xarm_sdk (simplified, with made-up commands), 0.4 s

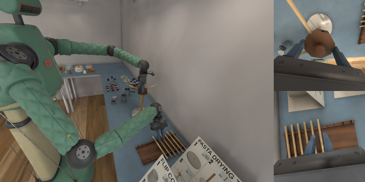R 848 -415 113, 10 -51 -85, -98 -20 1, 23. L 818 -15 294, 0 0 -100, -22 -98 0, 83. Base. Camera 534 -930 789, 22 85 -48, 97 -23 3
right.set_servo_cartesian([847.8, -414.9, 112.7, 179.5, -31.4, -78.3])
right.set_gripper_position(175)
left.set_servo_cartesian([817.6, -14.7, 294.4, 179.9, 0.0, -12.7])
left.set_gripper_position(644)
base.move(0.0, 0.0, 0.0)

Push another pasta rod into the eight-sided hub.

right.set_servo_cartesian([851.3, -417.8, 79.3, 180.0, -32.0, -80.1])
left.set_servo_cartesian([818.0, -15.3, 298.6, 180.0, 0.1, -16.9])
left.set_gripper_position(567)
